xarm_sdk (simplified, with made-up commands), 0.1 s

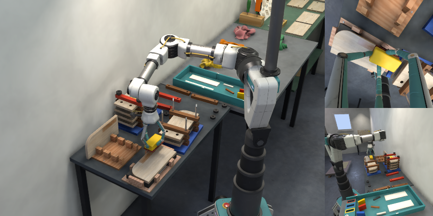R 515 -35 107, -1 0 -100, -62 -78 1, 47, tips 0 -27 197, 27 16 199, -27 16 199. Base. Camera 625 1570 1437, -8 -82 -57, -99 10 0
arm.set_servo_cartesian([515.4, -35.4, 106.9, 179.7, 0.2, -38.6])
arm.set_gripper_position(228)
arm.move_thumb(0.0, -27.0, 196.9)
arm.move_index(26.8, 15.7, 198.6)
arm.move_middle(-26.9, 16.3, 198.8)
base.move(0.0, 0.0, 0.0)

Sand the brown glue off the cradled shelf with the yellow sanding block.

arm.set_servo_cartesian([513.2, -29.0, 83.8, 180.0, 0.2, -38.5])
arm.set_gripper_position(156)
arm.move_thumb(0.0, 9.0, 183.9)
arm.move_index(-27.1, -13.3, 170.7)
arm.move_middle(27.5, -12.0, 171.3)
base.move(0.2, -0.2, 0.0)
